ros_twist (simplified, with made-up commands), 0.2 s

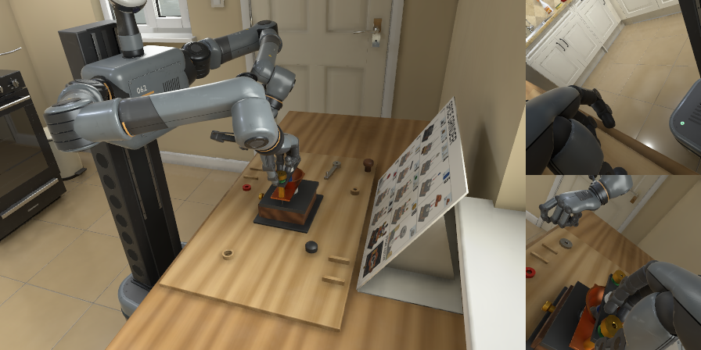R 610 -131 155, -2 14 -99, -9 99 14, 29, tips 17 24 124, 26 70 125, 6 70 125, -13 40 67. L 379 119 51, 0 1 -100, 33 94 1, 30, tips 17 -15 108, 27 -78 109, 6 -44 74, -13 -40 66. Base. Camera 1004 -778 610, -48 71 -52, 85 53 -7

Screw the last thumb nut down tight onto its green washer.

right_twist: {linear: {x: 0.003, y: -0.002, z: -0.004}, angular: {x: -0.02, y: 0.09, z: -0.47}}
right_gripper: {position: 0.021}
right_thumb: {thumb_x: 0.000, thumb_y: 0.026, thumb_z: -0.001}
right_index: {index_x: -0.004, index_y: -0.030, index_z: 0.000}
right_middle: {middle_x: 0.000, middle_y: -0.028, middle_z: 0.001}
right_ring: {ring_x: 0.000, ring_y: 0.000, ring_z: 0.000}
left_twist: {linear: {x: 0.000, y: 0.000, z: 0.000}, angular: {x: 0.00, y: 0.00, z: 0.00}}
left_gripper: {position: 0.030}
left_thumb: {thumb_x: 0.000, thumb_y: 0.000, thumb_z: 0.000}
left_index: {index_x: 0.000, index_y: 0.000, index_z: 0.000}
left_middle: {middle_x: 0.000, middle_y: 0.000, middle_z: 0.000}
left_ring: {ring_x: 0.000, ring_y: 0.000, ring_z: 0.000}
cmd_vel: {linear: {x: 0.000, y: 0.000}, angular: {z: 0.00}}
